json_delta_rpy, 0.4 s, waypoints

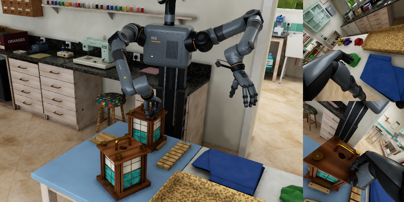R 502 53 202, 2 -2 -100, -95 31 -3, 18, tips 16 29 123, 25 64 124, 6 64 123, -13 40 59. L 453 474 340, -1 0 -100, -71 -70 1, 96, tips 17 13 122, 29 -106 123, 6 -107 125, -18 -107 121. Base. Camera 1788 486 824, -88 -30 -37, -33 94 3

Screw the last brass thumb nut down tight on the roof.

{"right": {"position": {"x": -1.5, "y": 0.5, "z": 0.3}, "rotation": {"roll": 0.4, "pitch": -0.4, "yaw": -50.3}, "grip": 0.03, "thumb": {"thumb_x": 3.0, "thumb_y": 14.3, "thumb_z": -4.4}, "index": {"index_x": -1.0, "index_y": -6.9, "index_z": -1.9}, "middle": {"middle_x": 0.0, "middle_y": -4.9, "middle_z": -1.9}, "ring": {"ring_x": 0.0, "ring_y": 1.1, "ring_z": -2.1}}, "left": {"position": {"x": -1.2, "y": 0.9, "z": 0.2}, "rotation": {"roll": -0.6, "pitch": -0.6, "yaw": 0.0}, "thumb": {"thumb_x": 0.0, "thumb_y": -0.1, "thumb_z": 0.0}}, "base": {"forward": 0.0, "left": 0.0, "turn_left": 0.1}}
